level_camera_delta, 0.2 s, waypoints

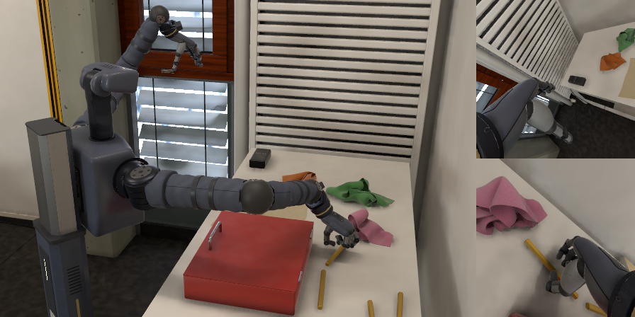R 328 929 1531, 0 100 0, 97 0 -26, 16, tips 17 24 106, 17 68 107, 7 43 74, -10 40 66, -21 39 59. L -192 476 2116, 0 100 0, -79 0 -61, 96, tips 15 12 123, 21 -106 124, 4 -106 125, -13 -107 122, -28 -104 102. Base. Camera 1747, 0 38 93, 100 0 0

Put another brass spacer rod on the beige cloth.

R500501499500503500499t500500500i500500500r499500500l500500499 B500500500
